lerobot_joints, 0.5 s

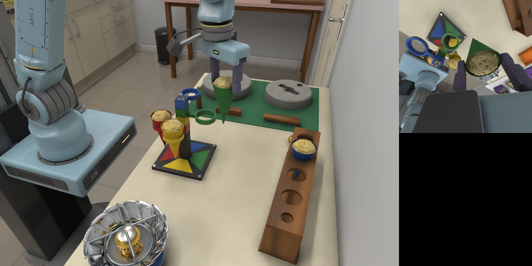R joints 3 17 13 95 -29 80 -67, 532 50 285, 3 -3 -100, 83 -56 5, 57. Torso joints 469. Base. Camera 687 -497 568, -27 75 -61, 95 32 -3
{"j1.pos": 3.4, "j2.pos": 17.0, "j3.pos": 13.3, "j4.pos": 94.5, "j5.pos": -29.3, "j6.pos": 79.7, "j7.pos": -66.9, "grip.pos": 79, "t1.pos": 468.9, "forward.pos": 0.0, "left.pos": 0.0, "turn_left.pos": 0.0}

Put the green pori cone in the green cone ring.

{"j1.pos": -1.7, "j2.pos": 10.5, "j3.pos": 13.6, "j4.pos": 103.4, "j5.pos": -27.6, "j6.pos": 76.9, "j7.pos": -49.1, "grip.pos": 79, "t1.pos": 468.9, "forward.pos": 0.0, "left.pos": 0.0, "turn_left.pos": 0.0}
